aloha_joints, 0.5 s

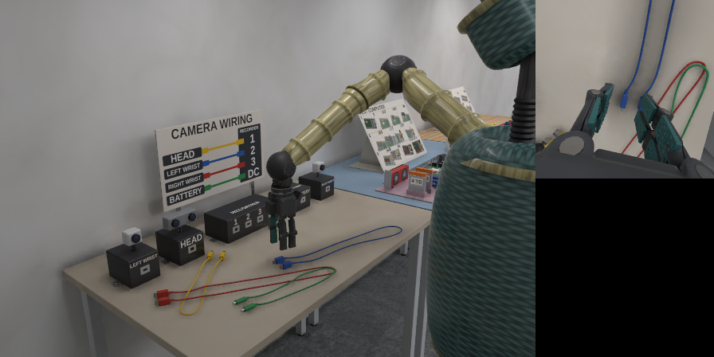R joints 122 25 51 112 -68 -58 3, 662 -32 892, -1 1 -100, -92 38 1, 47. Torso joints 576. Base. Camera -121 969 1485, 61 -73 -30, -77 -63 -3
[2.130, 0.438, 0.883, 1.951, -1.185, -1.021, 0.046, 0.42, 0.576, 0.000, 0.000, 0.000]

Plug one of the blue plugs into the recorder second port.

[2.128, 0.432, 0.874, 1.953, -1.197, -1.010, 0.054, 0.42, 0.576, 0.000, 0.000, 0.000]
